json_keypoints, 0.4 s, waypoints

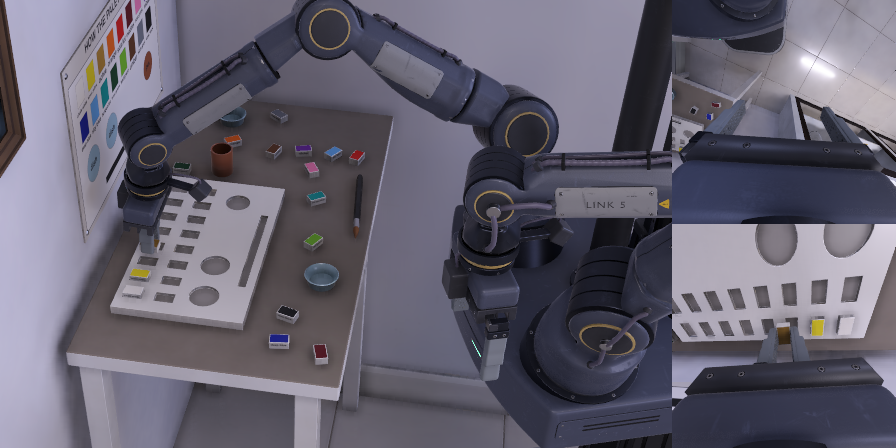R 629 -265 52, 3 -15 -99, 36 92 -12, 18. L 261 242 270, 0 0 -100, 0 100 0, 110. Base. Camera 643 1154 1209, -17 -76 -62, -98 20 3
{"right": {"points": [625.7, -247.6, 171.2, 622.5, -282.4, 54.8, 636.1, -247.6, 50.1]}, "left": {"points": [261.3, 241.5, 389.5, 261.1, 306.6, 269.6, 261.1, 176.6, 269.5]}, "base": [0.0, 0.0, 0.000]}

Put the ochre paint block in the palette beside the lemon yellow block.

{"right": {"points": [632.9, -237.2, 162.0, 634.0, -266.6, 45.2, 640.9, -248.1, 42.3]}, "left": {"points": [261.1, 241.2, 389.5, 260.9, 306.4, 269.7, 260.9, 176.4, 269.4]}}
